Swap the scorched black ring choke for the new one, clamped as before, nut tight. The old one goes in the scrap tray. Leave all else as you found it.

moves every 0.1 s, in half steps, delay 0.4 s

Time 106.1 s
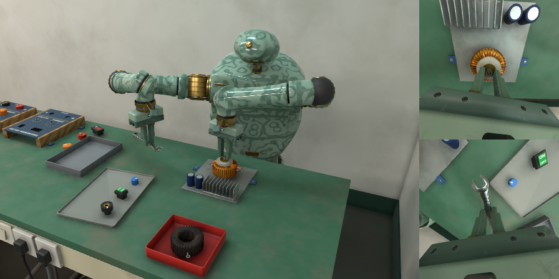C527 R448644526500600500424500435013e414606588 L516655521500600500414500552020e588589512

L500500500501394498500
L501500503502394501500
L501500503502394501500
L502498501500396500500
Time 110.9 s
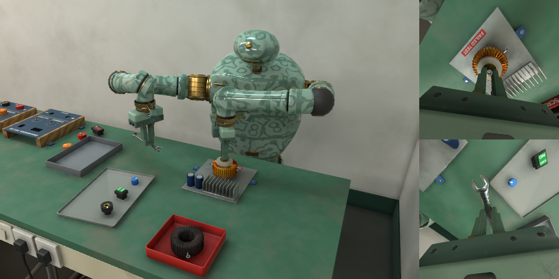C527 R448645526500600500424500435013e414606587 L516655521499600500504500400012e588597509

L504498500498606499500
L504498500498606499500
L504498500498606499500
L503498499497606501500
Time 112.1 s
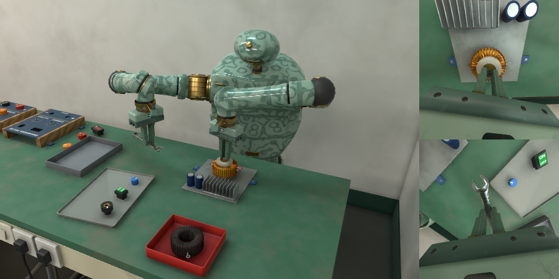C527 R448644526500600500424500435013e414606587 L516656521500600500427500568012e588590512

hold
L500496500500500500510
L500496500500500500508
L499498502
hold
L501500503500492500500
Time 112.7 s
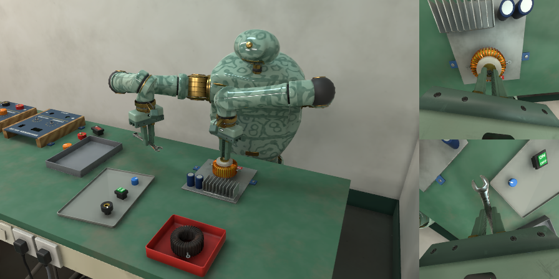C527 R448644526500600500424500435013e414606587 L516656521500600500429500571012e588590512

L502498501500456500500
L500498500500416500500
L500500500500398500500e500512496
L501500503501394498500
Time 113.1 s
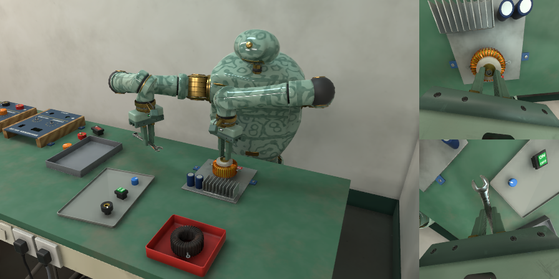C527 R448644526500600500424500435013e414606587 L516655521500600500429500571020e588589512

L502498501503394499500
L502498501502394501500
L502500501500394500500
L502500501501396498500
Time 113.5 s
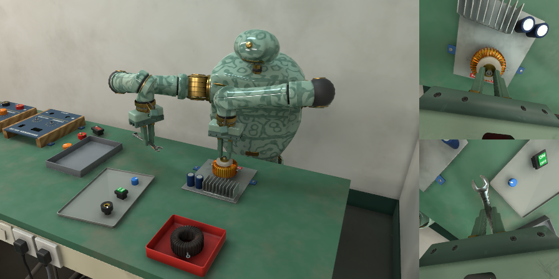C527 R448644526500600500424500435013e414606587 L516655521500600500403500525020e588591511

L499498502503396499500e500514496
L499498502500394500500
L502498501500394500500
L502500501500394500500
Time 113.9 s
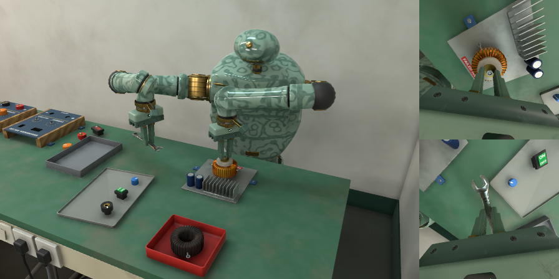C527 R448644526500600500424500435013e414606587 L516655521500600500415500447020e588593510

L500500500500394500500e498522495
L501498503503394499500
L502500501503396499500
L500500500500396500500
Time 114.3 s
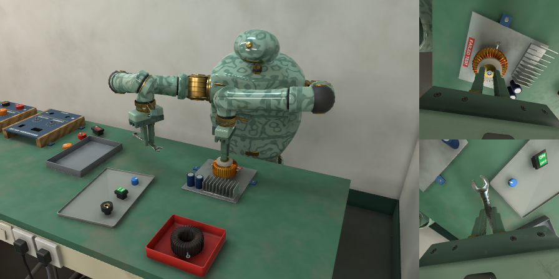C527 R448644526500600500424500435013e414606587 L516655521500600500479500402020e588595510

L500498500500396500500
L502498501501396498500
L502500501501394498500
L501500503501394498500
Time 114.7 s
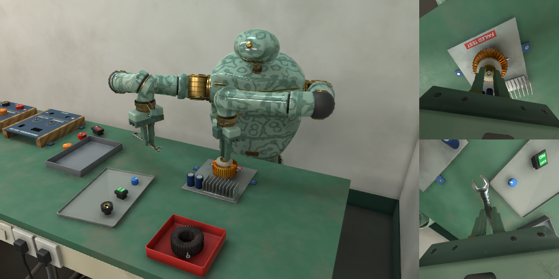C527 R448644526500600500424500435013e414606588 L516655521500600500556500417020e588600508

L501498503500396500500
L500498500500396500500e497528496
L502500501503396499500
L502500501503394499500
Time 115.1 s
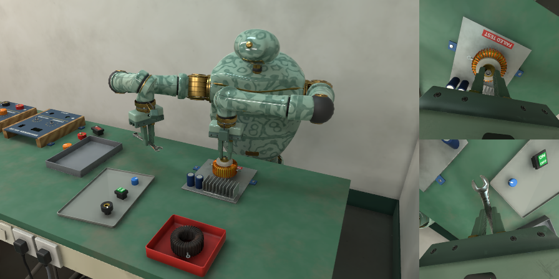C527 R448644526500600500424500435013e414606588 L516655521500600500599500484020e588603508

L500498500500394500500
L499498502500404500500
L501500503501440498500
L502500501501478498500
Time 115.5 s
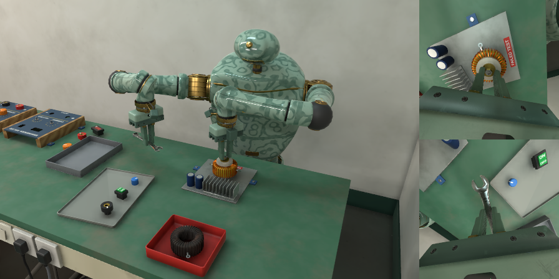C527 R448644526500600500424500435013e414606588 L516655521500600500581500559020e587609507

hold
hold
L501500503500502500480
hold
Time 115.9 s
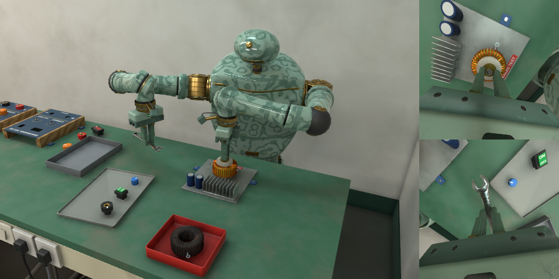C527 R448644526500600500424500435013e414606588 L516655521500600500527500596020e587613507

hold
hold
L499498502500506500500
L499498502499544502500
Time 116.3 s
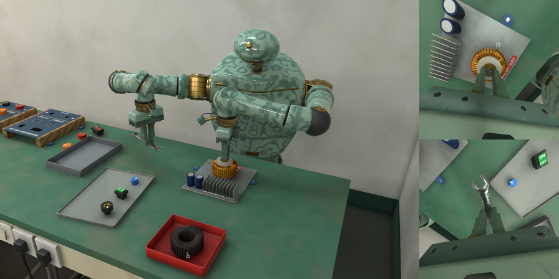C527 R448644526500600500424500435013e414606588 L516655521500600500526500597012e587613507

L499498502499586502500
L501498503497604501500
L501498503497606501500
L500498504500604500500
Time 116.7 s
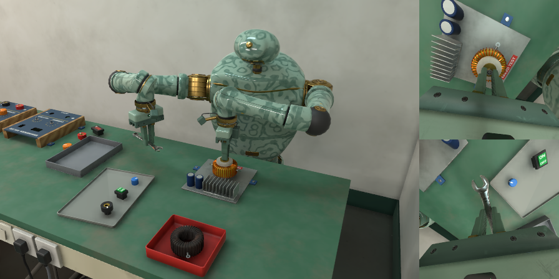C527 R448644526500600500424500435013e414606587 L516656521500600500532500595012e587612507

L502498505500604500500
L502498505497606501500
L504498506498604499500e501486503
L504498506500606500500
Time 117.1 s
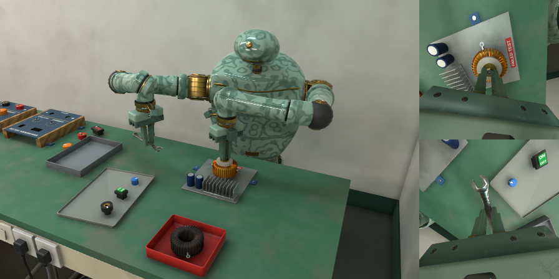C527 R448645526500600500424500435013e414606587 L516656521500600500589500546012e588607507

L504498506500606500500
L504498506500604500500
L506498505499606497500
L506498505499606497500
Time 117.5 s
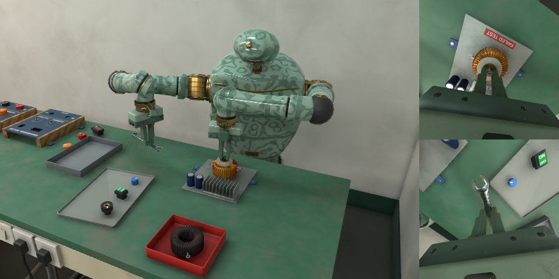C527 R448645526500600500424500435013e414606588 L516656521499600499595500467012e588603508

L506498505499606497500
L507498503500604500500
L507496503498604499500
L507496503498606499500
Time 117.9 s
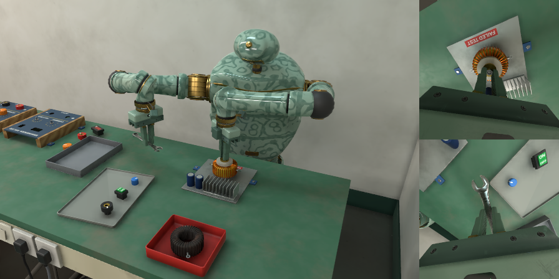C527 R448645526500600500424500435013e414606588 L515656521499600499542500409012e588599509

L506496501499606497500
L506496501498604499500
L506496501498604499500
L504496500496606498500
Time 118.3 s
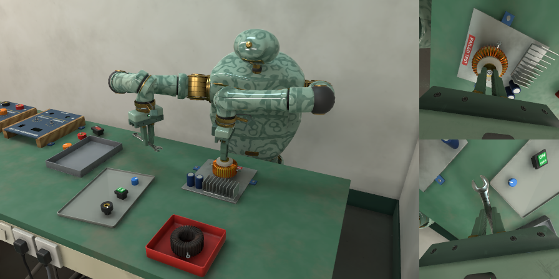C527 R448645526500600500424500435013e414606588 L515656521499600500463499407012e588595510

L504496500496606498500
L503496499497604501500
L503496499497604501500e502496501
L503496499497606501500
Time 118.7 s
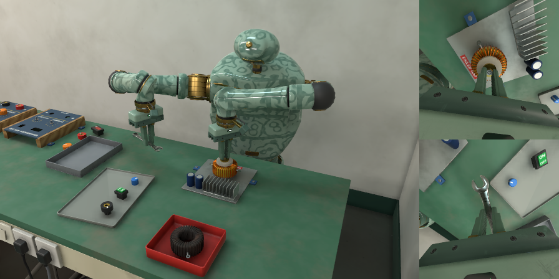C527 R448645526500600500424500435013e414606588 L516656522499600501408500462012e588593510

L501496498497598501500
L501496498497560501500
L500496500498520499500
hold
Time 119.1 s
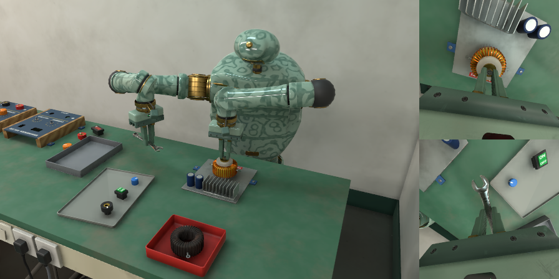C527 R448645526500600500424500435013e414606587 L516656522500600500408500540012e588591511

hold
L500496500499500502510
L500496500499500502508
hold
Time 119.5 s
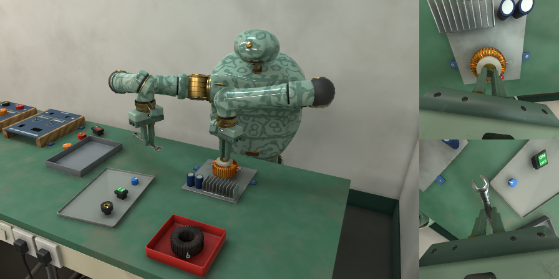C527 R448644526500600500424500435013e414606587 L516656521500600500429500571012e588590512

hold
L499500502500492500500
L500500500500454500500
L502500501501416498500
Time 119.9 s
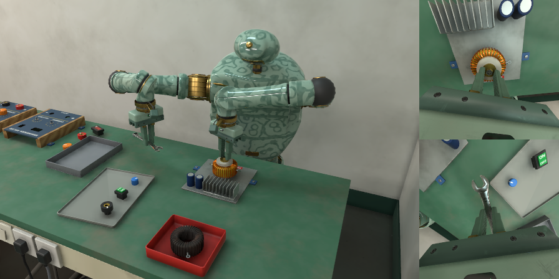C527 R448644526500600500424500435013e414606588 L516656521500600500429500571020e588590512

L501498503503398499500
L501498503502394501500
L502500501500394500500
L502500501501394498500
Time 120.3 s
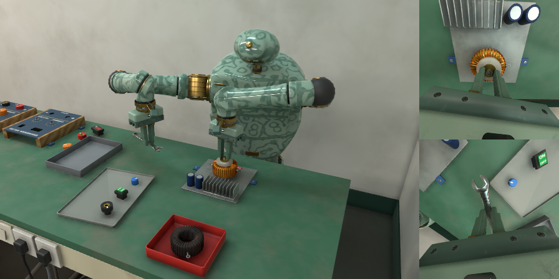C527 R448644526500600500424500435013e414606588 L516656521500600500415500552020e588590511

L499498502503394499500
L500498500502394501500e501518494
L502498501500394500500
L502500501500394500500
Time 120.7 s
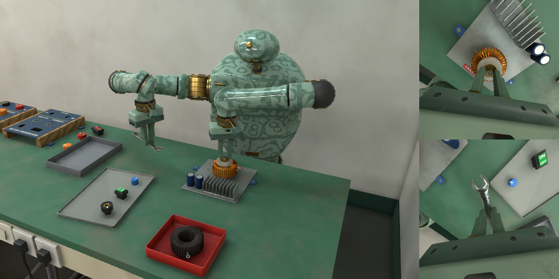C527 R448644526500600500424500435013e414606588 L516656521500600500403500475020e588591511

L501500503500394500500
L502498501501396498500
L500498500503396499500
L500498500502394501500
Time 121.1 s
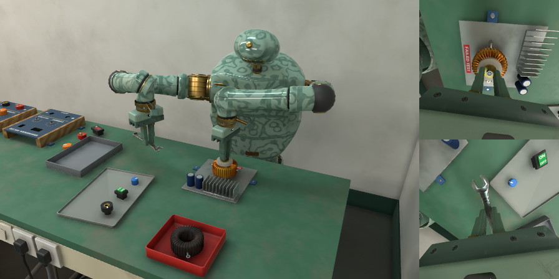C527 R448644526500600500424500435013e414606588 L516656521500600500460500408020e588595510

L502500501500394500500
L502500501501394498500e498522495
L499498502501394498500
L502500501501394498500
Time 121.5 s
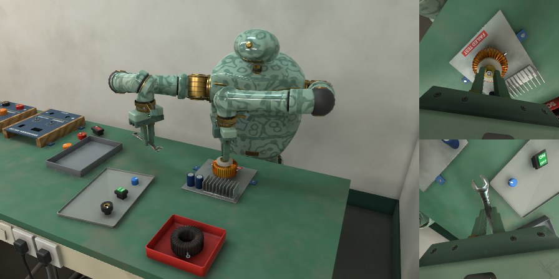C527 R448644526500600500424500435013e414606588 L516656521500600500529500404020e588597509

L501498503500396500500
L502498501500394500500
L500498500503394499500
L502500501503396499500
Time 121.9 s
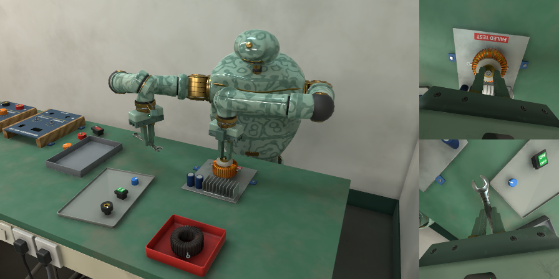C527 R448645526500600500424500435013e414606587 L516656521500600500589500455020e588601508

L501500503500396500500e495530497
L501500503501394498500
L500500500501394498500
L500500500501404498500
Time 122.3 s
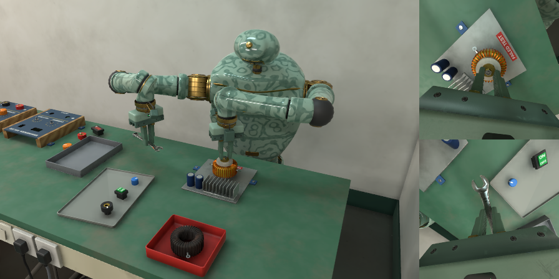C527 R448644526500600500424500435013e414606587 L516656521500600500594500533020e588605507

L501498503500438500500
hold
hold
hold
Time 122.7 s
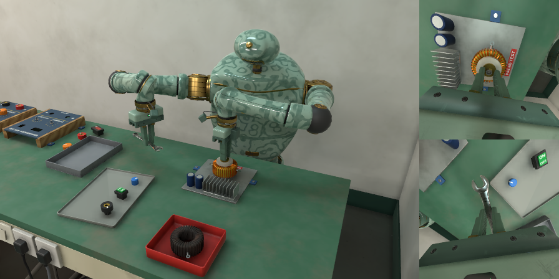C527 R448644526500600500424500435013e414606587 L516656521500600500542500591020e587611507

L500500500500500500480
hold
hold
hold
L501498503500524500500
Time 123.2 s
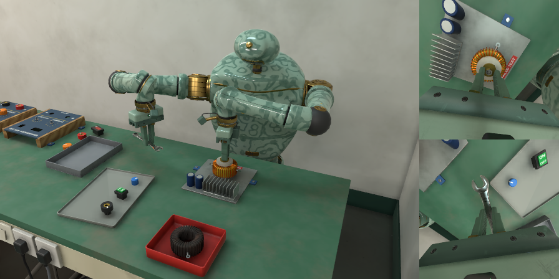C527 R448644526500600500424500435013e414606587 L516656521500600500526500597020e587612507

L501498503500568500500
L501498503500596500500
L501498503497604501500
L500498504497606501500
